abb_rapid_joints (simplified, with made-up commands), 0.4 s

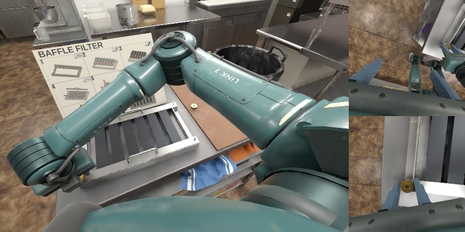R joints 92 -3 -107 100 -112 75 98, 390 102 59, 34 6 -94, 17 -99 0, 32. L joints 102 70 -80 126 -74 105 -121, 337 277 239, 0 1 -100, 0 -100 -1, 110. Torso joints 411. Base. Head -30 46. Camera 99 -40 489, 60 -35 -72, -50 -87 0
T_ROB_R: MoveAbsJ [92.2,-2.5,-106.7,99.7,-111.8,74.8,98.2], v10, fine, tool0;
T_ROB_R: g_MoveTo 31.8;
T_ROB_L: MoveAbsJ [102.1,70.0,-79.8,126.4,-73.6,105.0,-121.1], v10, fine, tool0;
T_ROB_L: g_MoveTo 110.0;
Set_torso [410.6];
Set_base [0.0,0.0,0.0];
Set_head [-30.1,46.0];

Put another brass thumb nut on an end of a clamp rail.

T_ROB_R: MoveAbsJ [92.9,-2.2,-106.0,100.3,-111.0,75.4,98.1], v10, fine, tool0;
T_ROB_R: g_MoveTo 37.7;
